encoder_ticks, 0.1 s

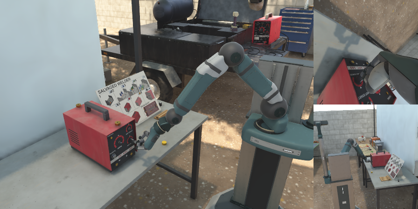R joints 51 36 110 -16 -115, 433 -519 122, 7 -95 -32, 72 27 -65, 0, tips 21 44 80, 18 47 124, 6 44 75. Torso joints 568. Base. Camera 1166 114 816, -73 -51 -46, -56 83 -2
2628,2454,3300,1868,740,0,21,44,80,18,47,124,6,44,75,568,0,0,2048

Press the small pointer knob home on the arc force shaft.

2634,2461,3287,1875,736,0,21,44,80,17,48,124,6,44,75,568,0,0,2049
